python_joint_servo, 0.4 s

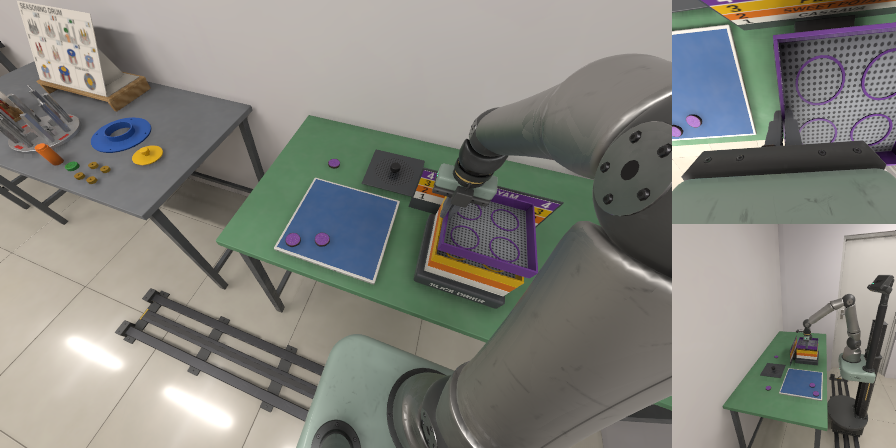R joints -29 10 -22 119 5 52 4, 440 61 191, 0 1 -100, 0 -100 -1, 3. Torso joints 507. Base. Camera -1 175 687, 53 20 -83, 36 -93 0
arm.servo_j([-0.500, 0.172, -0.385, 2.074, 0.090, 0.911, 0.065])
arm.gripper.move(0.003)
torso.move(0.507)
base.move(0.000, 0.000, 0.000)

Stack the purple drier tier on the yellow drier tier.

arm.servo_j([-0.508, 0.180, -0.386, 2.078, 0.073, 0.906, 0.083])
arm.gripper.move(0.000)
